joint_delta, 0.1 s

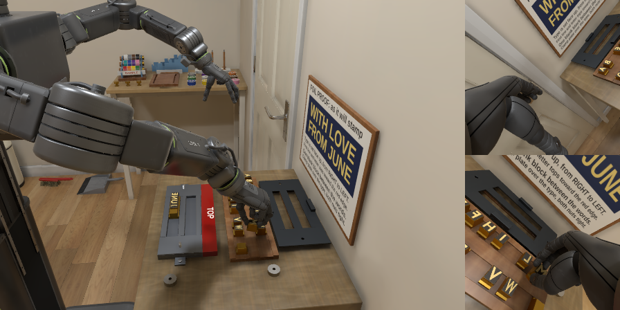R joints 89 40 -122 98 39 -47 88, 571 -177 66, 0 0 -100, 100 0 0, 11, tips 14 27 104, 20 49 105, 4 53 105, -8 33 49, -18 33 44. L joints 113 66 -122 113 69 -45 42, 529 264 213, 0 0 -100, -97 26 0, 81, tips 13 10 103, 18 -89 104, 3 -90 105, -11 -90 102, -24 -88 86. Torso joints 857. Base. Camera 462 -766 555, 9 88 -47, 99 -11 0

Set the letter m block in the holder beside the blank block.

R496516499639432398594489t500518494i499494498m501488495r500501499l500501499 L501500500500502499499500 T499 B500500500
